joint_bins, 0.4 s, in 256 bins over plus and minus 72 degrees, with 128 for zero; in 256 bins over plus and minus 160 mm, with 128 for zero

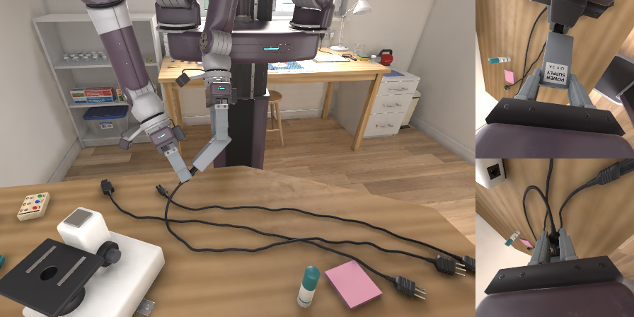R joints 15 53 34 106 129 41 105, 396 -160 98, 36 43 -83, -86 -19 -48, 21. L joints -59 16 68 81 91 -25 68, 327 -74 169, 48 2 -87, -85 -22 -48, 53. Torso joints 859. Camera 899 -55 496, -82 4 -57, 4 100 1

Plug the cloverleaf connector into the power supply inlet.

125 125 129 132 129 130 128 0 128 128 128 128 128 128 128 118 128
